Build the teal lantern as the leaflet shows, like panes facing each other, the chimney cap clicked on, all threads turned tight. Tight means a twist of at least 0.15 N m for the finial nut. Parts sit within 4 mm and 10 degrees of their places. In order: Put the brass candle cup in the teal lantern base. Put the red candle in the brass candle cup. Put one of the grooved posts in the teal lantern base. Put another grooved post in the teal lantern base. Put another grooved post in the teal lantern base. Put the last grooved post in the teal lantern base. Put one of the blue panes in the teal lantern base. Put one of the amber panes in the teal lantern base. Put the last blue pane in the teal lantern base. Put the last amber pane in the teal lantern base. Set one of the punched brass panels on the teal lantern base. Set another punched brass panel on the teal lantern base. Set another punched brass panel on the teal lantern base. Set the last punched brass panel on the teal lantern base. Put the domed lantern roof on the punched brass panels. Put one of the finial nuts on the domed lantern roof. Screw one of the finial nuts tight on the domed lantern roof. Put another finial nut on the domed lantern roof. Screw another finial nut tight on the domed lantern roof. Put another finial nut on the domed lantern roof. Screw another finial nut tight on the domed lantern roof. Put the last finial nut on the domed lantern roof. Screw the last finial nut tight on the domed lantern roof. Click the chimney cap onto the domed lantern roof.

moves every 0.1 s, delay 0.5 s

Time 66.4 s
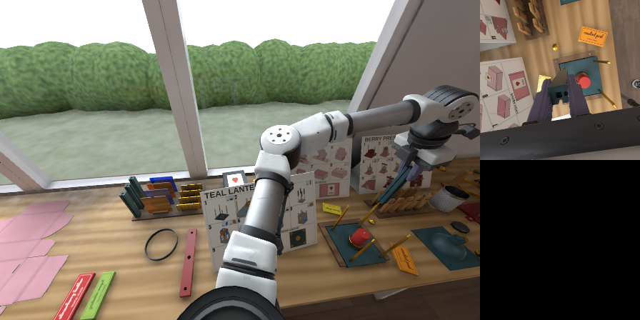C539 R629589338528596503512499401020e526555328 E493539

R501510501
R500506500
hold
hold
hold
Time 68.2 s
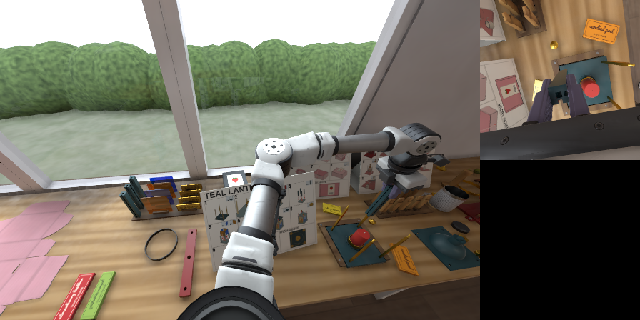C539 R630616339529596503511500401020e523569332 E493539

R500511501
R500506501
hold
hold
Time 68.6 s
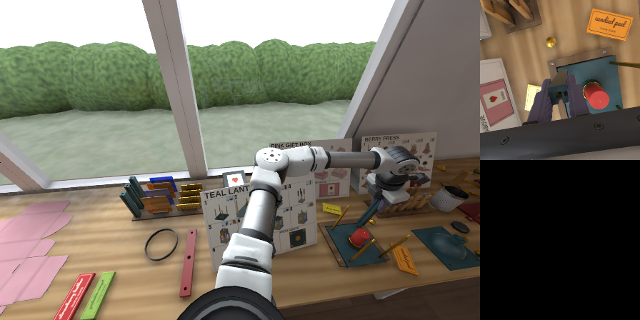C539 R630631339529596503511500401020e523575332 E493539

R500500500500500500514
hold
hold
hold
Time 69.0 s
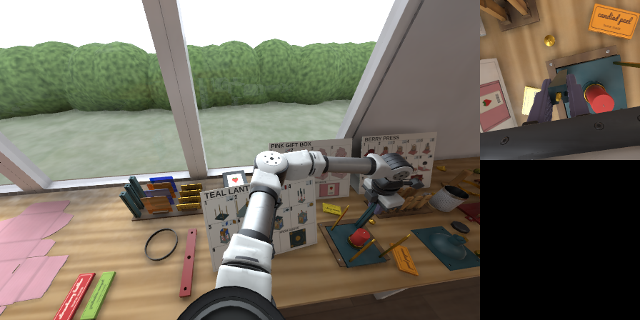C539 R630634339529596503511500401020e523577332 E493539

hold
R500500500
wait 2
R500489500
R499475500500500500506
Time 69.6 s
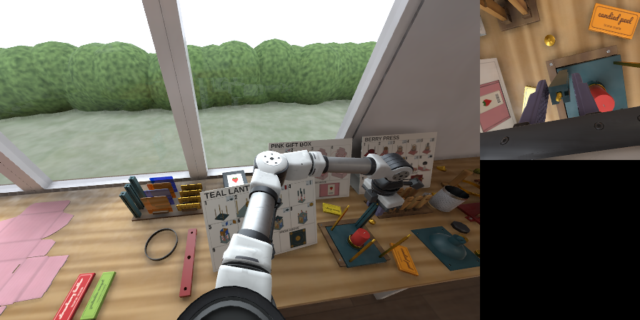C539 R630635339529596503511500401034e523577332 E493539

R495461500e496485500
R489454501500499500500
R475457504500495500500
R461465506499491501500
R452473507499490501500
R449477508499490500500
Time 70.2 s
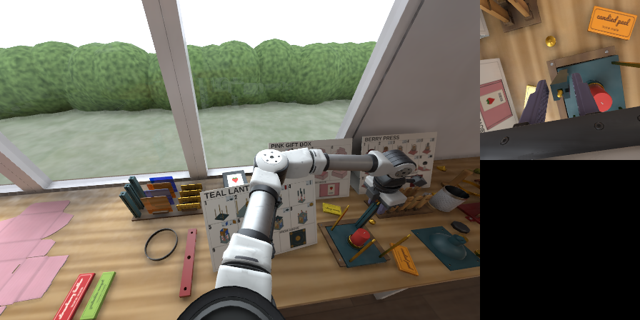C539 R629628339529596503511500401034e522573332 E493539

R448480508498490500500
R447480508498490500500
R447482508499490501500
R446484509499489501500
